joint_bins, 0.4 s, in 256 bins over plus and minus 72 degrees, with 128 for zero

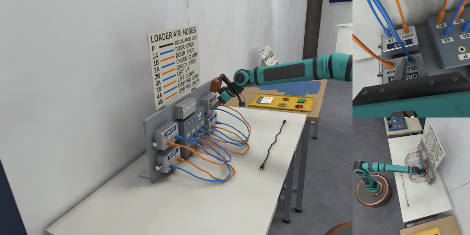R joints -1 5 98 15 34 -21, 855 49 174, 69 16 -71, -23 97 0, 24. Camera 63 1135 650, 66 -66 -36, -73 -68 -8

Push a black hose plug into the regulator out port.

132 120 133 151 139 93 57
